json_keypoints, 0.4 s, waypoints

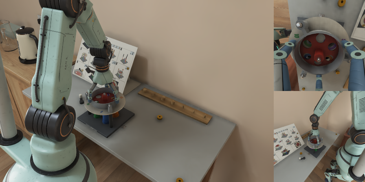R 330 117 139, 0 0 -100, 91 -41 0, 130, tips 0 -74 147, 62 35 148, -65 36 147. Base. Camera -310 -558 847, 64 48 -59, 61 -79 1
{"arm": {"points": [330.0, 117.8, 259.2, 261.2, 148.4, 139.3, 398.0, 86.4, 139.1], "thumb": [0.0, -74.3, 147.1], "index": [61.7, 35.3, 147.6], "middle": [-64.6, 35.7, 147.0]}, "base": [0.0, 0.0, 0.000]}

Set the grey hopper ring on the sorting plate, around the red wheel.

{"arm": {"points": [329.8, 117.6, 254.4, 262.3, 147.7, 134.4, 397.2, 87.0, 134.4], "thumb": [0.0, -75.1, 147.0], "index": [63.0, 36.0, 147.5], "middle": [-65.5, 36.2, 147.6]}, "base": [0.4, 0.5, 0.000]}
